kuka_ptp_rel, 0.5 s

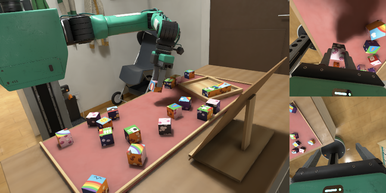R joints 115 45 -89 107 -67 102 -115, 515 -199 330, 0 0 -100, 0 -100 0, 110. L joints 97 94 -101 119 105 -80 110, 404 446 101, -3 -31 -95, 100 -6 -1, 39. Torso joints 589. Base. Camera 1077 72 385, -83 38 -41, 46 88 -11

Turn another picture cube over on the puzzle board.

R: PTP_REL {A1 0.04, A2 -0.05, A3 -0.22, A4 -0.20, A5 0.00, A6 -0.10, A7 -0.20}
L: PTP_REL {A1 2.95, A2 5.93, A3 -11.77, A4 -5.84, A5 21.74, A6 15.05, A7 -9.15}
L: GRIP(34.8)
